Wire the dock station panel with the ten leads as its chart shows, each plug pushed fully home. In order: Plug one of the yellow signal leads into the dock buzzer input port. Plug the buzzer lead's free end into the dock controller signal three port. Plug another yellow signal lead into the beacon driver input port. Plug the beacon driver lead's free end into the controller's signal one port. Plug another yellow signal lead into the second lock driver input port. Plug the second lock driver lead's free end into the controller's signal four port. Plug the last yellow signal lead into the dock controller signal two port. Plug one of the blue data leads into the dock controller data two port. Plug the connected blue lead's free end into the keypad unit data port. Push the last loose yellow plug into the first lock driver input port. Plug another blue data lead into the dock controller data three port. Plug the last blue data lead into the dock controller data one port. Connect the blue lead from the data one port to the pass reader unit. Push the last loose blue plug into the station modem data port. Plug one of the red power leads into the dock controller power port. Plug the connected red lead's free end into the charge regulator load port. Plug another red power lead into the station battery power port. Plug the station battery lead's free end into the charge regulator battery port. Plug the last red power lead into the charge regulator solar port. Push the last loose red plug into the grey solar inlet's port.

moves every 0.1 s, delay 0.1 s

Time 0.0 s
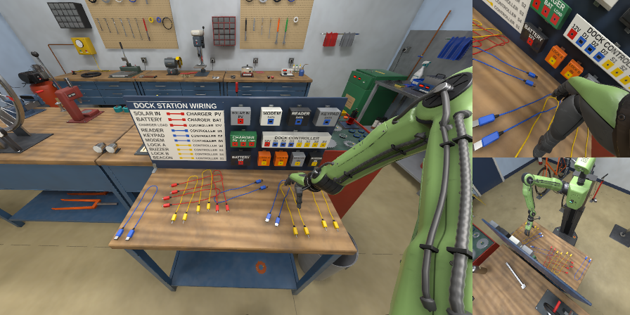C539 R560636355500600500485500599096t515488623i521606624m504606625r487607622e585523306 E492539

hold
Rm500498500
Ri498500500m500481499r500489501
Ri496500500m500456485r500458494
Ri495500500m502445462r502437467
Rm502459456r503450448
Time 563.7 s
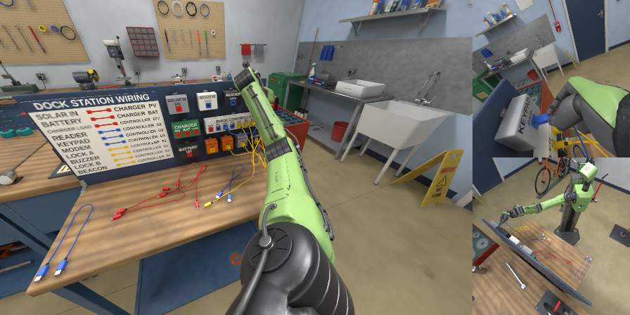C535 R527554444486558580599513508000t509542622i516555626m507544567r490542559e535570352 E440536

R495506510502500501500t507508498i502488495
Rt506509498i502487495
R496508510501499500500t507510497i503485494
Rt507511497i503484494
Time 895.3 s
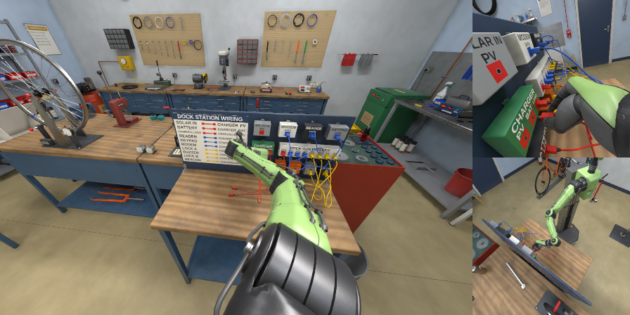C535 R535622426525566571595496470002t516535624i516559625m507545562r489543555e541595341 E440536

hold
Rt499511497
hold
hold
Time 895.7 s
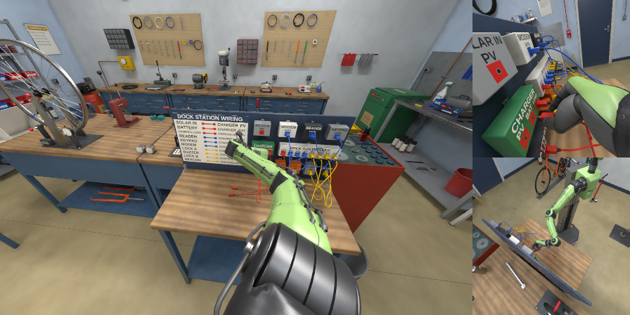C535 R535622426525566571595496470002t516535624i516559625m507545562r489543555e541595341 E440536

hold
hold
hold
hold
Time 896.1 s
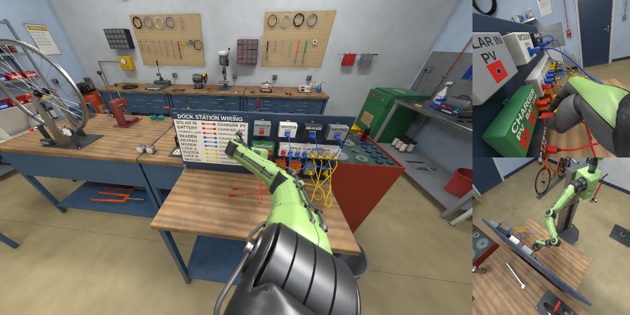C535 R535622426525566571595496470003t515535624i516559625m507545562r489543555e541595341 E440536

hold
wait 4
Rt501511496
hold
Rt502512496i502488496
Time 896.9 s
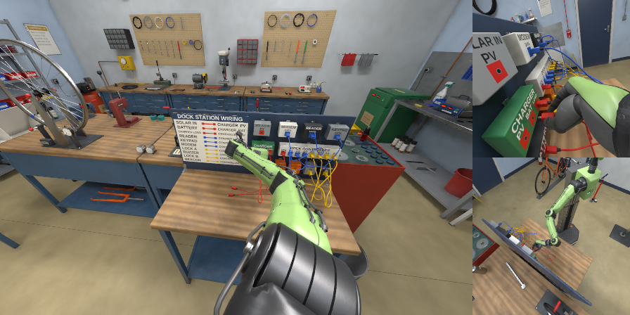C535 R535622426525566571595496470002t515535624i516559625m507545562r489543555e541595341 E440536

R500500501498500501500
R500499503497500501500
R500499503498500501500
R501499503498501501500
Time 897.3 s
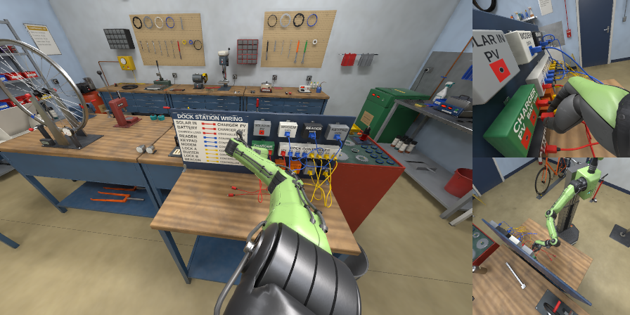C535 R535622427525568569595496470002t516535624i517559625m507545562r489543555e540595342 E440536

R501499502
R500500502499500501500
R500500501
hold
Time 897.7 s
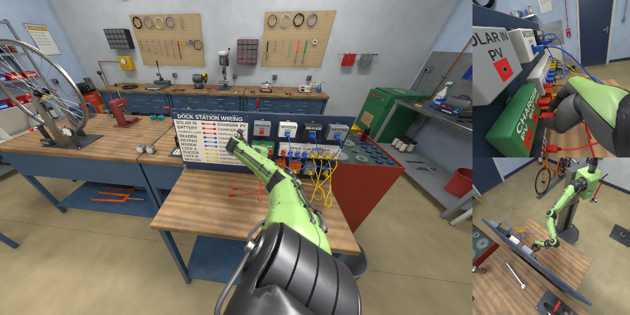C535 R535622428524570567595496469002t516535624i517559625m507545562r489543555e539594342 E440536

hold
hold
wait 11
R500500501t501513496i501487495
R500499502500500501500
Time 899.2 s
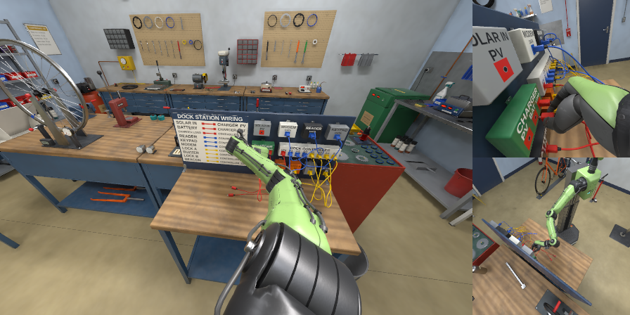C535 R535622428524570567595496469002t516535624i517559625m507545562r489543555e539594342 E440536

R500499502t501515495i502485495
R500500502
R500500502501500501500
R500500502
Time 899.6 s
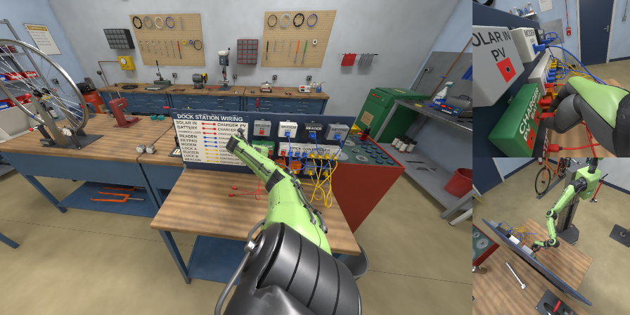C535 R535622429523570567595498469002t516535624i516558625m507545562r489543555e538594343 E440536

R501500502
R501500502500500501500t502517494i503484493
R501500503t502520493i503481492
R501501503t503523491i504478490
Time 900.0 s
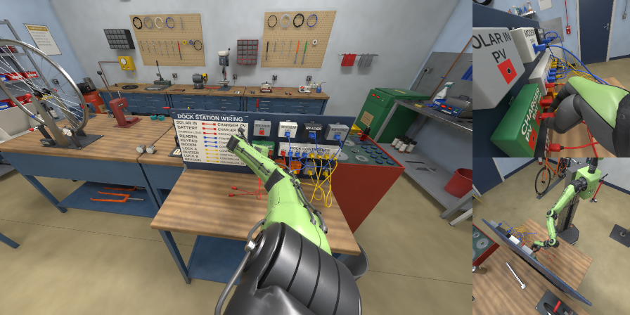C535 R535622430523570568595499469002t515535624i516558625m507545562r489543555e538594343 E440536

R501501503t504526489i505475489
Rt505529487i506472486
Rt505532485i506470484
hold
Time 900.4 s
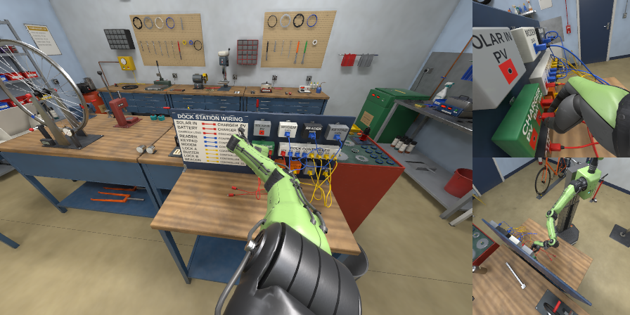C535 R536622430522570568595499469001t515536624i516558625m507545562r489543555e537594343 E440536

Ri506469484
R501501502500501501500t506531485
R501502503
R501502503500501501500
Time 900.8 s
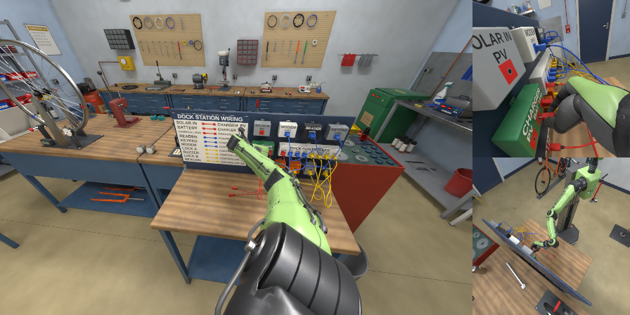C535 R535622431522570567595500468001t514536624i516558625m507545562r489543555e537594343 E440536

R502502503500501501500
R502502504500501501500
R502502505500501502500
R502502505500501502500
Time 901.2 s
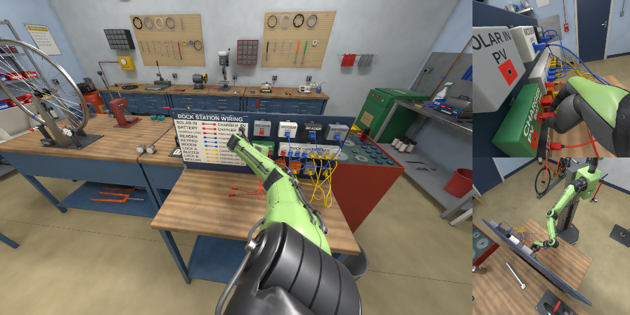C535 R536622431522571567594502467000t514536623i516559625m507545562r489543555e537594344 E440536

hold
R501503504500500501500
hold
hold
